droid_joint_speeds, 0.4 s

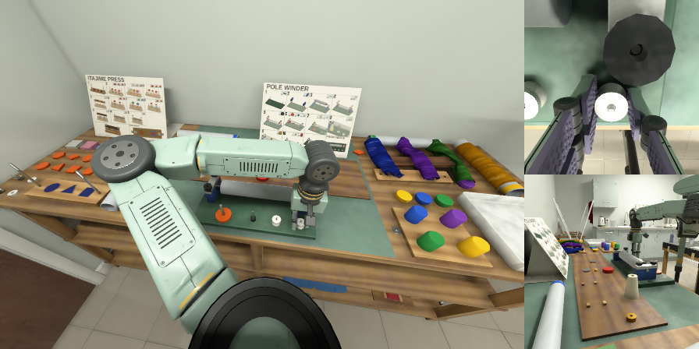R joints -51 103 81 138 74 86 99, 519 -109 44, 0 0 -100, -11 -99 0, 26. Torso joints 618. Base. Head 2 45. Camera 237 3 530, 71 2 -71, 3 -100 0

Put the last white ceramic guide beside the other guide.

[0.00, 0.00, 0.01, 0.01, 0.01, -0.01, -0.01, 1.00, 0.000, 0.000, 0.000, 0.000, 0.00, 0.00]
